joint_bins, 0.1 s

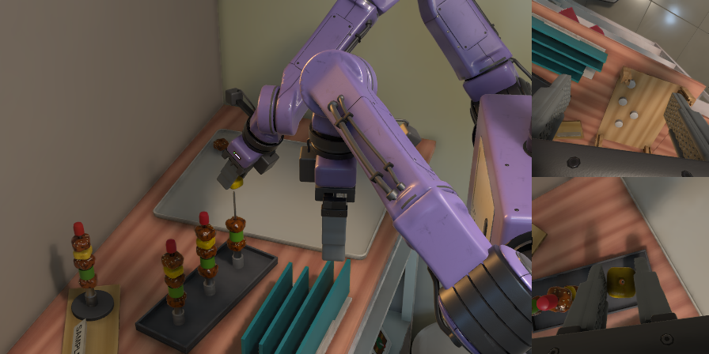R joints 149 22 30 114 -66 -63 -60, 542 -217 218, 45 -30 -84, -54 -84 1, 29. L joints 152 49 70 116 94 124 -159, 342 165 402, 0 0 -100, 0 100 0, 94. Torso joints 818. Base. Camera 313 1070 1089, 11 -82 -56, -99 -11 -3

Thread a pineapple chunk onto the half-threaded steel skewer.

127 127 128 128 126 130 130 70 128 128 128 128 128 128 128 255 128 128 128 128
